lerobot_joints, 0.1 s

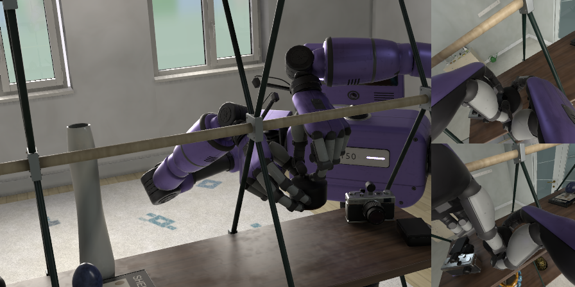R joints 87 35 -44 116 -107 76 -91, 702 -22 106, -5 76 -64, 100 7 0, 97, tips 26 17 218, 41 141 219, 11 140 219, -18 76 98, -39 74 89. L joints 149 4 -105 82 -74 101 -64, 697 -11 152, 9 -8 -99, -69 -72 -1, 15, tips 29 -52 196, 30 -112 197, 11 -76 121, -17 -74 104, -38 -69 95. Torso joints 349. Camera 2159 404 742, -86 -41 -30, -41 91 -6
{"right_j1.pos": 87.1, "right_j2.pos": 35.2, "right_j3.pos": -44.3, "right_j4.pos": 116.3, "right_j5.pos": -106.6, "right_j6.pos": 76.3, "right_j7.pos": -91.5, "right_grip.pos": 58, "right_thumb_x.pos": 25.7, "right_thumb_y.pos": 17.4, "right_thumb_z.pos": 217.7, "right_index_x.pos": 41.2, "right_index_y.pos": 140.5, "right_index_z.pos": 219.4, "right_middle_x.pos": 11.0, "right_middle_y.pos": 140.2, "right_middle_z.pos": 219.3, "right_ring_x.pos": -17.5, "right_ring_y.pos": 75.7, "right_ring_z.pos": 98.1, "right_little_x.pos": -39.0, "right_little_y.pos": 73.6, "right_little_z.pos": 89.1, "left_j1.pos": 148.9, "left_j2.pos": 3.9, "left_j3.pos": -104.8, "left_j4.pos": 82.4, "left_j5.pos": -73.8, "left_j6.pos": 101.0, "left_j7.pos": -64.0, "left_grip.pos": 9, "left_thumb_x.pos": 29.4, "left_thumb_y.pos": -52.5, "left_thumb_z.pos": 196.1, "left_index_x.pos": 29.6, "left_index_y.pos": -112.3, "left_index_z.pos": 197.5, "left_middle_x.pos": 11.4, "left_middle_y.pos": -75.9, "left_middle_z.pos": 121.2, "left_ring_x.pos": -17.3, "left_ring_y.pos": -73.5, "left_ring_z.pos": 103.7, "left_little_x.pos": -37.7, "left_little_y.pos": -68.6, "left_little_z.pos": 94.7, "t1.pos": 349.0}

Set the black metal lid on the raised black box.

{"right_j1.pos": 87.1, "right_j2.pos": 35.2, "right_j3.pos": -44.2, "right_j4.pos": 116.2, "right_j5.pos": -106.5, "right_j6.pos": 76.4, "right_j7.pos": -91.5, "right_grip.pos": 49, "right_thumb_x.pos": 28.8, "right_thumb_y.pos": 37.5, "right_thumb_z.pos": 216.7, "right_index_x.pos": 40.4, "right_index_y.pos": 131.0, "right_index_z.pos": 219.1, "right_middle_x.pos": 11.1, "right_middle_y.pos": 131.7, "right_middle_z.pos": 217.8, "right_ring_x.pos": -17.8, "right_ring_y.pos": 76.2, "right_ring_z.pos": 97.9, "right_little_x.pos": -38.0, "right_little_y.pos": 73.0, "right_little_z.pos": 89.4, "left_j1.pos": 148.9, "left_j2.pos": 3.9, "left_j3.pos": -104.9, "left_j4.pos": 82.5, "left_j5.pos": -73.8, "left_j6.pos": 101.0, "left_j7.pos": -64.0, "left_grip.pos": 10, "left_thumb_x.pos": 29.3, "left_thumb_y.pos": -51.5, "left_thumb_z.pos": 195.1, "left_index_x.pos": 29.8, "left_index_y.pos": -111.7, "left_index_z.pos": 197.6, "left_middle_x.pos": 10.4, "left_middle_y.pos": -75.9, "left_middle_z.pos": 128.2, "left_ring_x.pos": -17.4, "left_ring_y.pos": -71.1, "left_ring_z.pos": 112.5, "left_little_x.pos": -36.7, "left_little_y.pos": -68.6, "left_little_z.pos": 103.7, "t1.pos": 349.1}
